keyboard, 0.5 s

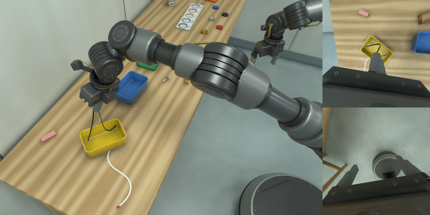R 448 715 850, 0 100 0, 93 0 36, 110. L -203 604 507, -30 95 5, 61 15 78, 0. Camera 792, 0 77 64, 100 0 0

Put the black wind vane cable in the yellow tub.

L> a1 f51 s2 k3 e13 l1
